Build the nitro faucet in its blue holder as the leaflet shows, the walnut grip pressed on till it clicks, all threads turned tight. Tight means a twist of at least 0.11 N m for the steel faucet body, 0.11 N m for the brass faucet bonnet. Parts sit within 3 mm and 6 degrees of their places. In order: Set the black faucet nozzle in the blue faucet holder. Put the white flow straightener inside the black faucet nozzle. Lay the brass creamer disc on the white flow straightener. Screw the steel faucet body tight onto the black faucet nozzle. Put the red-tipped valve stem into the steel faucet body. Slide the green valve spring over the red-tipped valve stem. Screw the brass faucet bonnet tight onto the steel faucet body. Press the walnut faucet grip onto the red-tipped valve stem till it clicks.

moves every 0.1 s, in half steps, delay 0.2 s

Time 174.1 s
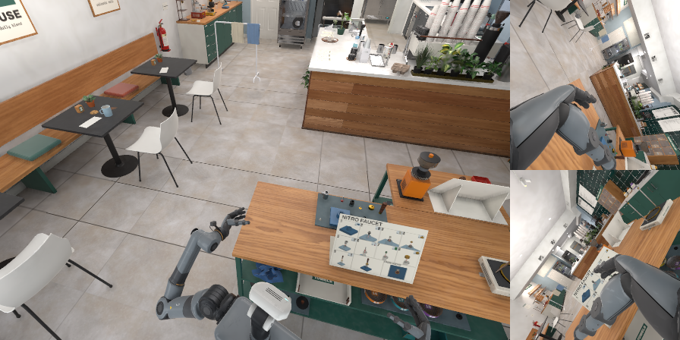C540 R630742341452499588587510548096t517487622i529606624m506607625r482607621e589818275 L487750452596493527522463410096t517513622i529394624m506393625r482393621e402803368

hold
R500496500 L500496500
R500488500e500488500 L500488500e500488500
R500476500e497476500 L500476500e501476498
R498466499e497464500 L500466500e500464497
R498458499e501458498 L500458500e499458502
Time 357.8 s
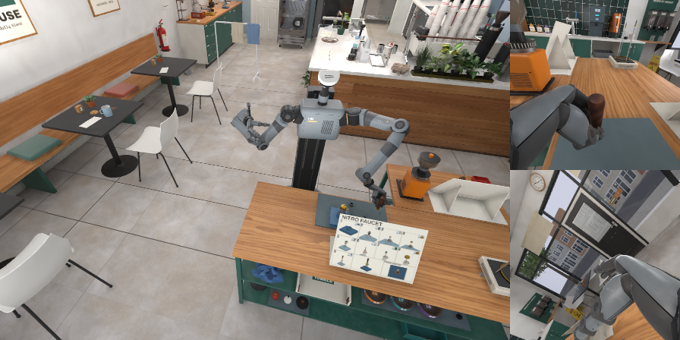C540 R513697563585499447447510416096t517487622i529606623m506607625r482607621e515773641 L692801514496577436400500506013t517469623i525440625m506439624r486458557e717699574

L405458492500524500500
L405456492500524500500
L405456492499524502500
L406458495499524502500
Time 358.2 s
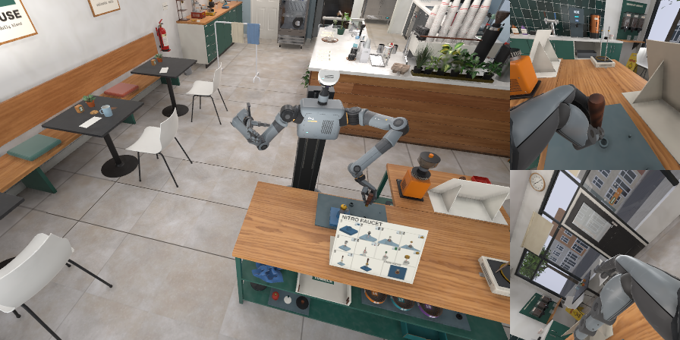C540 R512697563585499447447510416096t517487622i529606623m506607625r482607621e516773641 L671791513485577438403500524013t517469623i525440625m506439624r486458557e712695570

L411458494500522500500
L424464493500524500500
L437472495500524500500e480480493
L456478496500524500500
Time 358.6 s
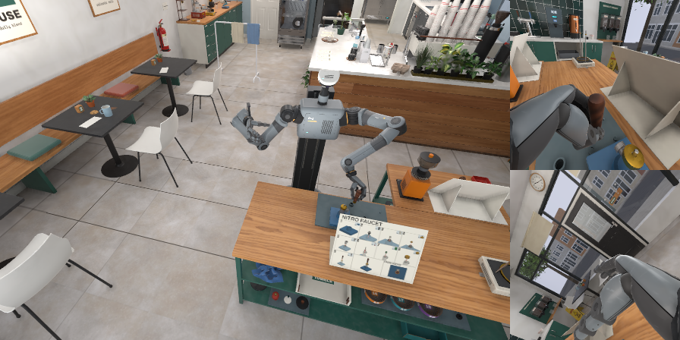C540 R512697563585499447447510416096t517487622i529606623m506607625r482607621e516773641 L650782511474577442409500541013t517469623i525440625m506439624r486458557e705692566

L475486497500522500500
L490494498499514502500
hold
hold
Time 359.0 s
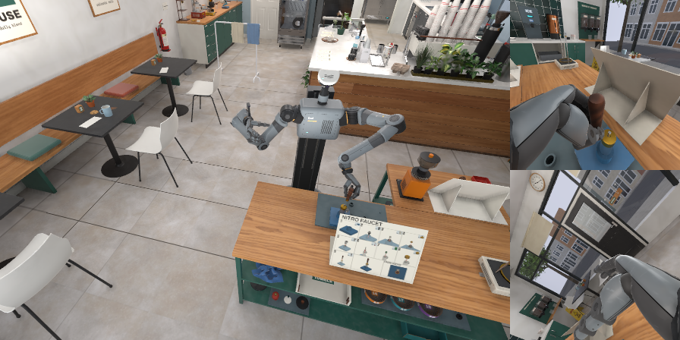C540 R512697563585499447447510416096t517487622i529606623m506607625r482607621e516773641 L640777511465577447417501556013t517469623i525440625m506439624r486458557e703688566

hold
hold
hold
hold
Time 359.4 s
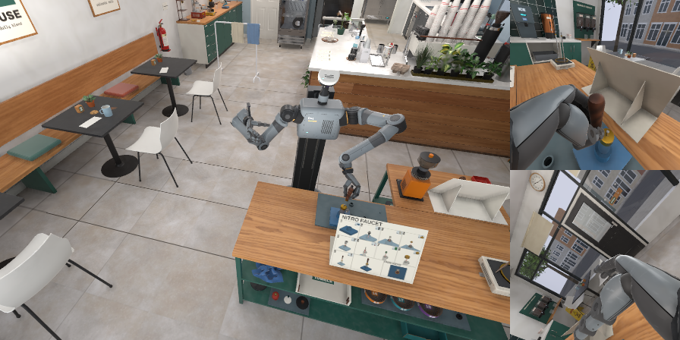C540 R512697563585499447447510416096t517487622i529606623m506607625r482607621e516773641 L639777510463577448419500558013t517469623i525440625m506439624r486458557e704688567

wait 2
L492500490504500498500
L483500479506500495500
L476502471506500495500
L477506470508500496500
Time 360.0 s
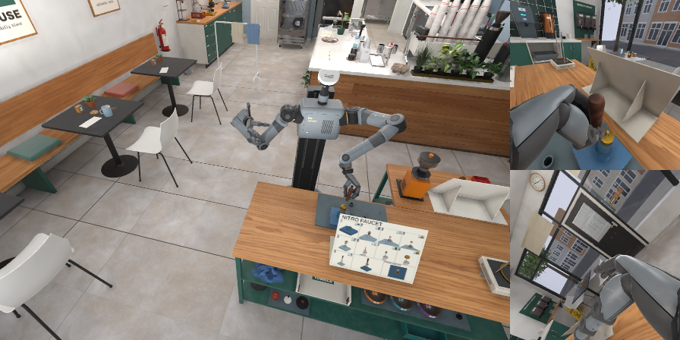C540 R512697563585499447447510416096t517487622i529606623m506607625r482607621e516773641 L639777510463577449419500558013t517469623i525440625m506439624r486458557e703688566

L487512481
L496516495501500498500
L502510501
hold
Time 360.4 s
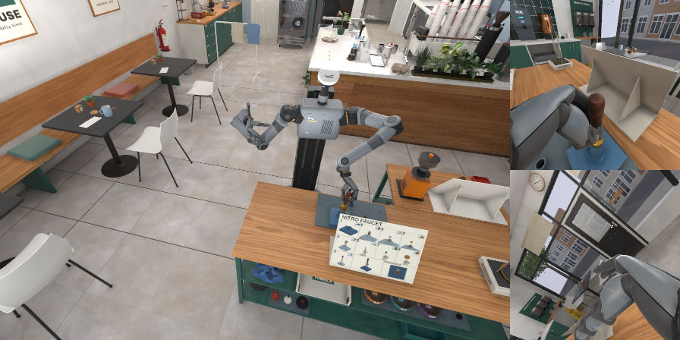C540 R512697563585499447447511416096t517487622i529606623m506607625r482607621e516773641 L634779504466581453419500558013t517469623i525440625m506439624r486458557e698690563

hold
hold
hold
L500506500t505473490i499515494m500514494r500499500
L500512500t505469487i499517493m500516492
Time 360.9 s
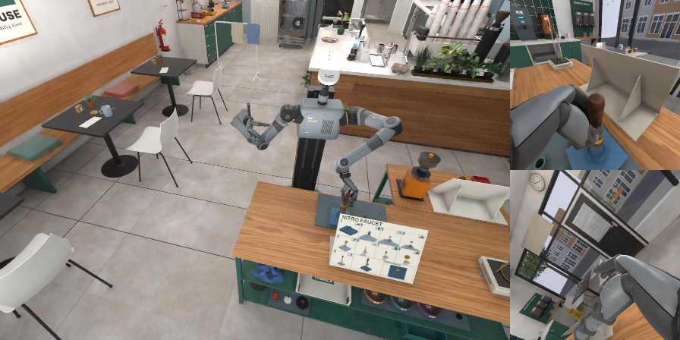C540 R512697563585499447447510416096t517487622i529606623m506607625r482607621e516773641 L634780504466581452418500558013t517469623i525440625m506439624r486458557e697690562

L500516500
L500516500t505469486i499518492
L502520501
L502522501
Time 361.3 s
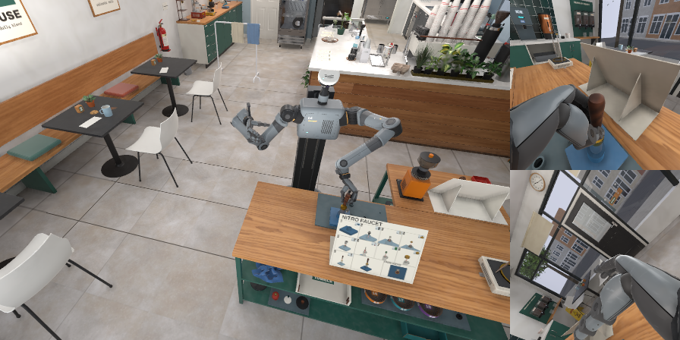C540 R512697563585499447447510416096t517487622i529606623m506607625r482607621e516773641 L634782504466581452419500558012t517469623i525440624m506440624r486457557e697692562

L500522500
Lt503468486i499517493
hold
hold
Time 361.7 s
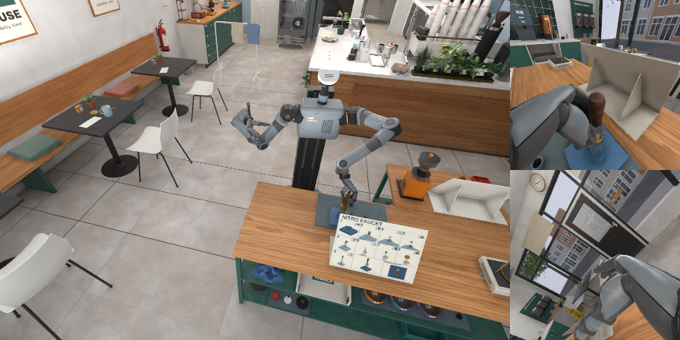C540 R512697564585499447447510416096t517487622i529606623m506607625r482607621e516773641 L634782504466580451418501558012t518468622i525440624m506440624r486457557e696692562

L500512500
L500502500
L500496500
L500490500
L500490500
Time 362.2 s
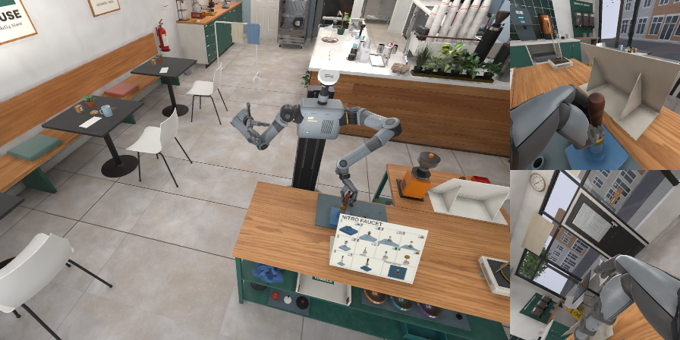C540 R512697563585499447447510416096t517487622i529606623m506607625r482607621e516773641 L634782504467581452419501558012t518468622i525440624m506440624r486457557e697692562

hold
hold
hold
L500498500
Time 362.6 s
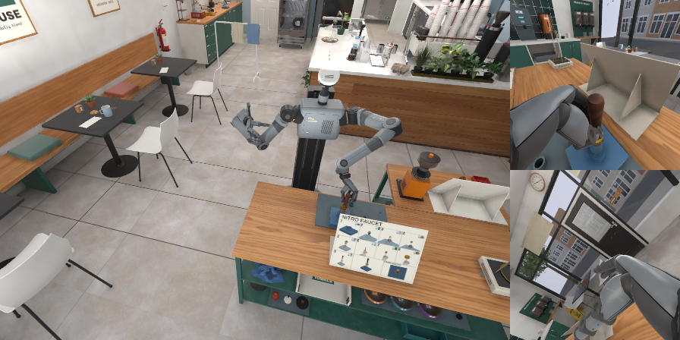C540 R512697563585499447447510416096t517487622i529606623m506607625r482607621e516773641 L634781504466581452418500558012t517468622i525440624m506440624r486457557e697691562

L500502500t504476490i499513495m500512494
Lt501491498i500504499m500504499
Lt500501500i500499500m500499500
Lt500501500i500499500m500499500
Lt500501500i500499500m500498500
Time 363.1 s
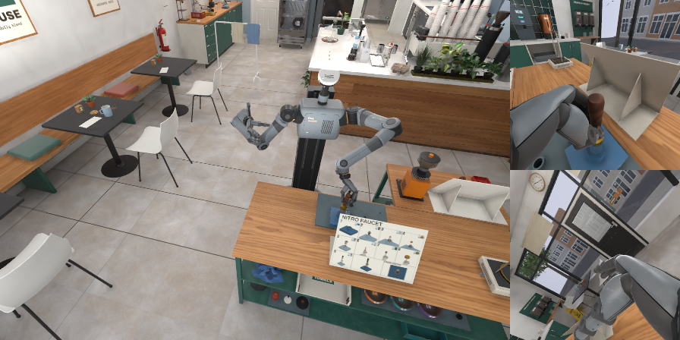C540 R512697563585499447447510416096t517487622i529606623m506607625r482607621e516773641 L634782504466581452419500558013t517469623i525439624m506439624r486457557e697692562

Lt500501500i500498500m500498500
Lt500505500i501494500m500494500r500501501
Lt500510500i501490500m500490500r500501505
Lt500507500m500492500r500501505
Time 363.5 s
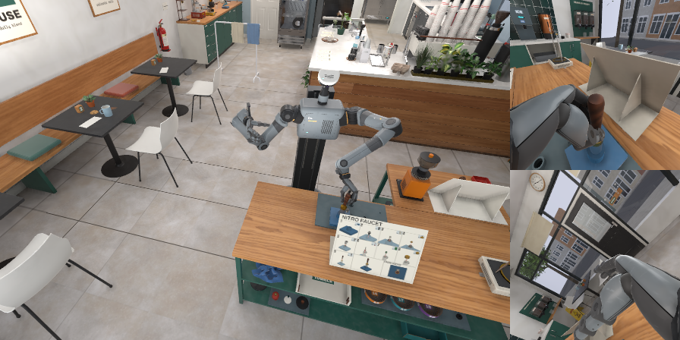C540 R512697563585499447447510416096t517487622i529606623m506607625r482607621e516773641 L634781504466581452418500558018t517471623i525437625m506436624r486457557e697691562

Lr500501505
Lr500501505
Lr500501504
Lt500500501r500501503
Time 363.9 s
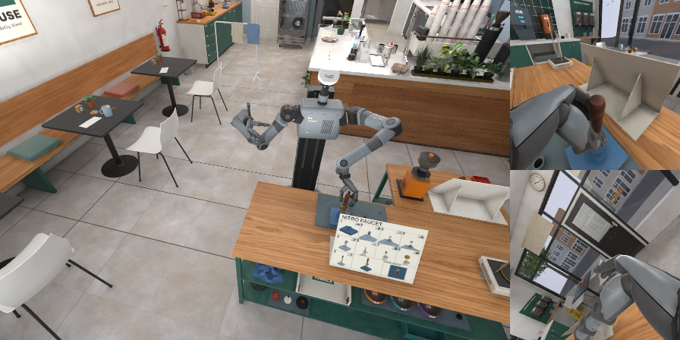C540 R512697563585499447447510416096t517487622i529606623m506607625r482607621e516773641 L634781504466581452418500558035t517479623i526427625m506427624r487458562e697691562

hold
hold
hold
L504490508
L510478514
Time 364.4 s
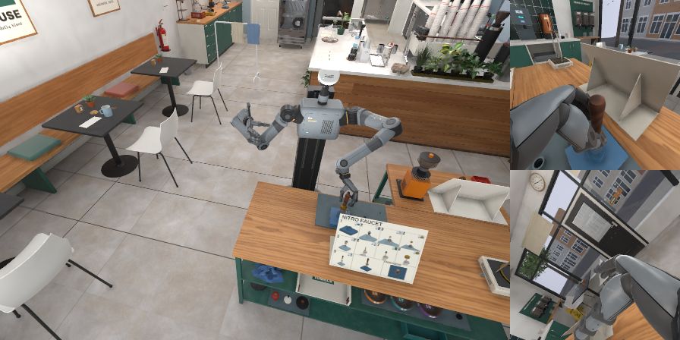C540 R512697563585499447447510416096t517487622i529606623m506607625r482607621e516773641 L634782504466581452418500558036t516479624i526427625m506427624r487460566e697692562

L512470518
L514464522
L521460532
L529460539e536468535
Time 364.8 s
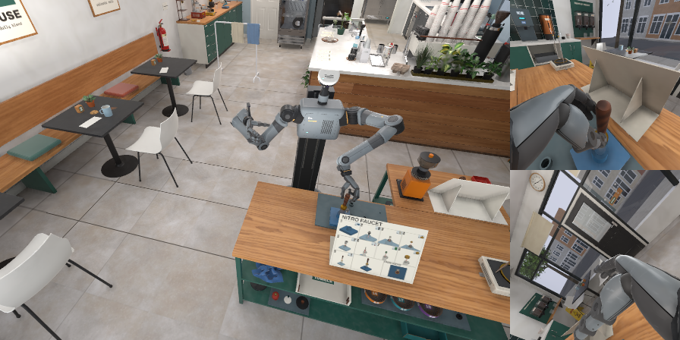C540 R512697563585499447447510416096t517487622i529606623m506607625r482607621e516773641 L636776507466581452419500558036t516479624i526427625m506427624r487460567e700689564

L531462543
L529466542502500501500
L523476533
L514484522
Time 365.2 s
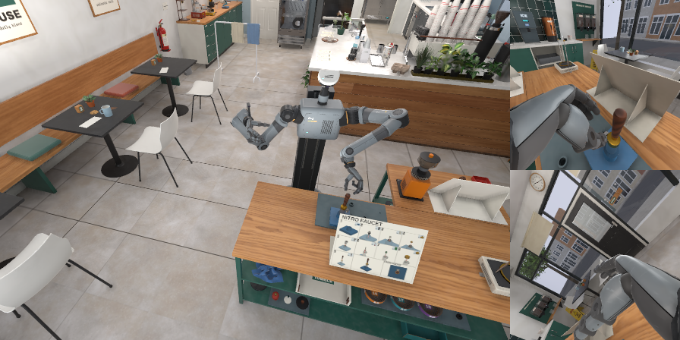C540 R512697563585499447448510416096t517487622i529606623m506607625r482607621e516773641 L643768516466581452419500558036t516479624i526427625m506427624r487460567e708683572

L506494509
hold
hold
hold
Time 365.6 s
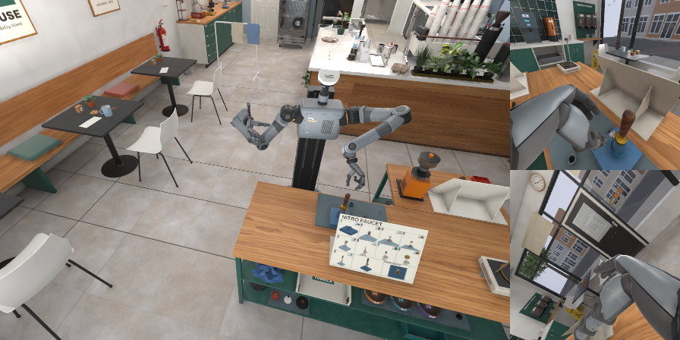C540 R512697563585499447447510416096t517487622i529606623m506607625r482607621e516773641 L645765520466581453419500558036t516479624i526427625m506427624r487460567e713681577

hold
hold
hold
hold
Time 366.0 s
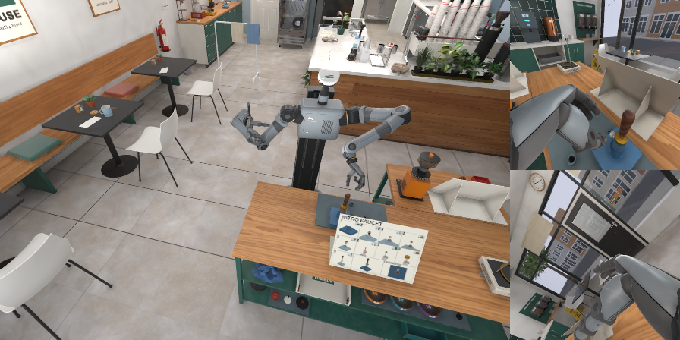C540 R512697563585499447447510416096t517487622i529606623m506607625r482607621e516773641 L645765520466581453419500558036t516479624i526427625m506427624r487460567e713681577

hold
hold
hold
hold
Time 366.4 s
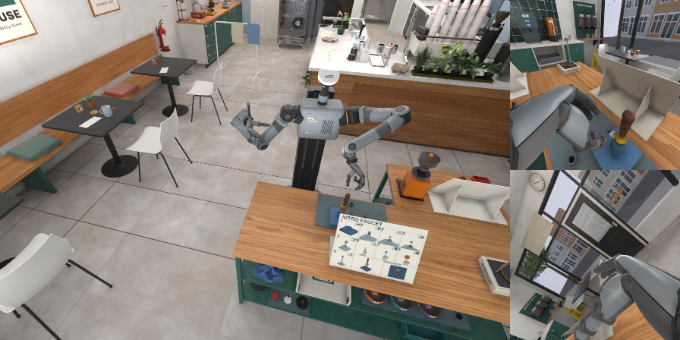C540 R512697563585499447447510416096t517487622i529606623m506607625r482607621e516773641 L645765520466581453419500558036t516479624i526427625m506427624r487460567e713681577

done
